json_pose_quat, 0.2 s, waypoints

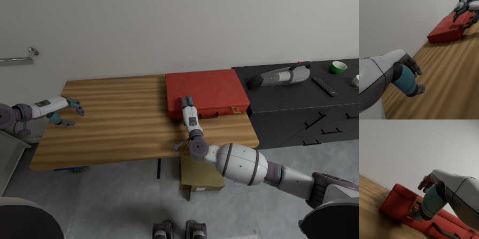R 607 -32 88, 82 10 -56, 56 6 83, 78, tips 21 10 153, 30 108 155, 6 109 155. L 505 480 153, 17 -10 -98, -86 47 -20, 35, tips 21 -30 153, 30 -85 155, 6 -86 154. Base. Head 0 56. Camera 110 0 728, 56 0 -83, 0 -100 0
{"right": {"position": [0.607, -0.032, 0.088], "rotation": [0.310, 0.589, 0.659, 0.351], "gripper": 0.078, "thumb": [0.021, 0.010, 0.153], "index": [0.030, 0.108, 0.155], "middle": [0.006, 0.109, 0.155]}, "left": {"position": [0.505, 0.480, 0.153], "rotation": [0.048, -0.507, 0.856, -0.088], "gripper": 0.035, "thumb": [0.021, -0.030, 0.153], "index": [0.030, -0.085, 0.155], "middle": [0.006, -0.086, 0.154]}, "base": [0.000, 0.000, 0.000], "head": [0.001, 0.980]}

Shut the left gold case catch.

{"right": {"position": [0.608, -0.032, 0.086], "rotation": [0.311, 0.588, 0.658, 0.351], "gripper": 0.083, "thumb": [0.021, 0.004, 0.153]}, "left": {"position": [0.506, 0.480, 0.153], "index": [0.031, -0.085, 0.155]}}
